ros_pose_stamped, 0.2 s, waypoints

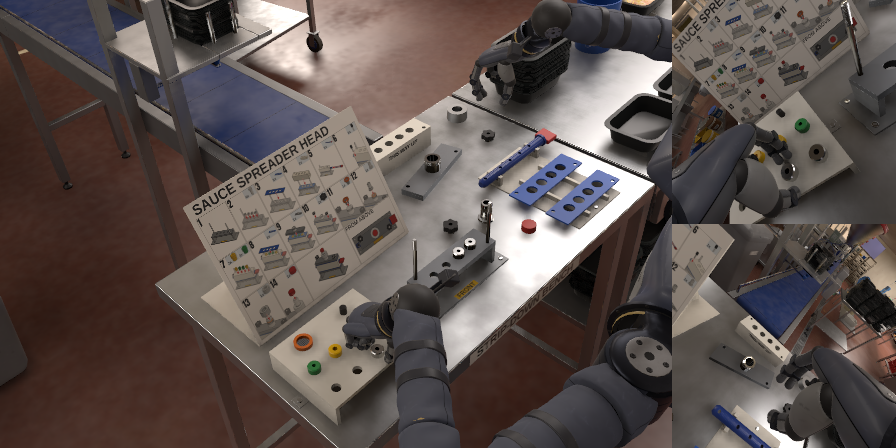R 539 -340 227, 0 0 -100, 100 -9 0, 35, tips 15 22 125, 23 72 126, 6 72 125, -10 40 66, -21 39 60. L 474 248 65, 0 0 -100, -97 22 0, 36, tips 14 -21 124, 24 -72 126, 6 -72 125, -10 -40 66, -21 -40 59. Base. Camera 6 916 1070, 47 -59 -66, -83 -55 -9
right_pose: {position: {x: 0.5395, y: -0.3398, z: 0.2271}, orientation: {x: 0.737, y: 0.676, z: 0.000, w: 0.001}}
right_gripper: {position: 0.0352}
right_thumb: {thumb_x: 0.0146, thumb_y: 0.0218, thumb_z: 0.1246}
right_index: {index_x: 0.0234, index_y: 0.0723, index_z: 0.1257}
right_middle: {middle_x: 0.0060, middle_y: 0.0718, middle_z: 0.1253}
right_ring: {ring_x: -0.0098, ring_y: 0.0402, ring_z: 0.0659}
right_little: {little_x: -0.0214, little_y: 0.0393, little_z: 0.0598}
left_pose: {position: {x: 0.4744, y: 0.2484, z: 0.0654}, orientation: {x: -0.623, y: 0.782, z: -0.002, w: 0.001}}
left_gripper: {position: 0.0356}
left_thumb: {thumb_x: 0.0145, thumb_y: -0.0214, thumb_z: 0.1244}
left_index: {index_x: 0.0237, index_y: -0.0719, index_z: 0.1256}
left_middle: {middle_x: 0.0064, middle_y: -0.0722, middle_z: 0.1253}
left_ring: {ring_x: -0.0098, ring_y: -0.0400, ring_z: 0.0658}
left_little: {little_x: -0.0211, little_y: -0.0396, little_z: 0.0593}
base: {forward: 0.0000, left: 0.0000, turn_left: 0.000}

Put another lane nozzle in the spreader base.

right_pose: {position: {x: 0.5395, y: -0.3399, z: 0.2270}, orientation: {x: 0.737, y: 0.676, z: 0.000, w: 0.001}}
right_gripper: {position: 0.0356}
right_thumb: {thumb_x: 0.0147, thumb_y: 0.0216, thumb_z: 0.1246}
right_index: {index_x: 0.0233, index_y: 0.0726, index_z: 0.1259}
right_middle: {middle_x: 0.0060, middle_y: 0.0720, middle_z: 0.1253}
right_ring: {ring_x: -0.0099, ring_y: 0.0402, ring_z: 0.0652}
right_little: {little_x: -0.0212, little_y: 0.0393, little_z: 0.0599}
left_pose: {position: {x: 0.4741, y: 0.2482, z: 0.0651}, orientation: {x: -0.623, y: 0.782, z: -0.002, w: 0.001}}
left_gripper: {position: 0.0300}
left_thumb: {thumb_x: 0.0155, thumb_y: -0.0254, thumb_z: 0.1244}
left_index: {index_x: 0.0237, index_y: -0.0669, index_z: 0.1256}
left_middle: {middle_x: 0.0064, middle_y: -0.0682, middle_z: 0.1253}
left_little: {little_x: -0.0208, little_y: -0.0396, little_z: 0.0594}
base: {forward: -0.0002, left: 0.0000, turn_left: 0.000}
